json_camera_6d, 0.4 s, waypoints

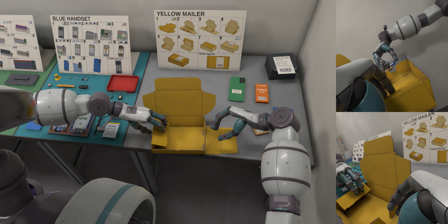R 201 77 1053, -65 61 45, -35 -76 54, 32, tips 21 32 153, 30 84 155, 6 84 154. L -58 75 1124, 51 54 67, -86 25 45, 48, tips 22 -29 152, 30 -96 154, 6 -98 154. Base. Camera 986, -10 -60 -79
{"right": {"position": [0.201, 0.077, 1.053], "rotation": [-0.678, -0.197, -0.708, -0.346, -0.764, 0.544], "gripper": 0.032, "thumb": [0.021, 0.032, 0.153], "index": [0.030, 0.084, 0.155], "middle": [0.006, 0.084, 0.154]}, "left": {"position": [-0.058, 0.075, 1.124], "rotation": [-0.073, 0.803, -0.592, -0.856, 0.254, 0.450], "gripper": 0.048, "thumb": [0.022, -0.029, 0.152], "index": [0.030, -0.096, 0.154], "middle": [0.006, -0.098, 0.154]}, "base": [0.000, 0.000, 0.000]}

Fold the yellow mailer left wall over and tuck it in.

{"right": {"position": [0.205, 0.080, 1.066], "rotation": [-0.573, -0.407, -0.711, -0.124, -0.815, 0.566], "gripper": 0.032, "thumb": [0.021, 0.032, 0.153], "index": [0.031, 0.084, 0.155], "middle": [0.006, 0.084, 0.154]}, "left": {"position": [-0.058, 0.081, 1.131], "rotation": [-0.074, 0.800, -0.596, -0.868, 0.243, 0.433], "gripper": 0.044, "thumb": [0.022, -0.029, 0.152], "index": [0.030, -0.091, 0.154], "middle": [0.006, -0.096, 0.154]}, "base": [0.000, 0.000, 0.000]}
